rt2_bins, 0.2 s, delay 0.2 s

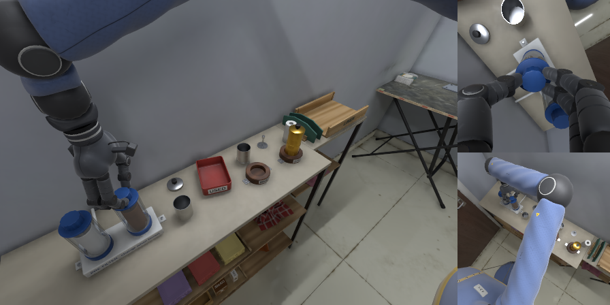R 754 190 198, 0 0 -100, -73 68 0, 30, tips 0 -29 176, 15 23 177, -15 24 178. Base. Camera 332 200 620, 55 -50 -68, -68 -73 -1

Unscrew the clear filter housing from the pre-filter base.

0 128 128 128 128 128 206 230 128 128 128 128 128 128 128 128 128 128 128 128
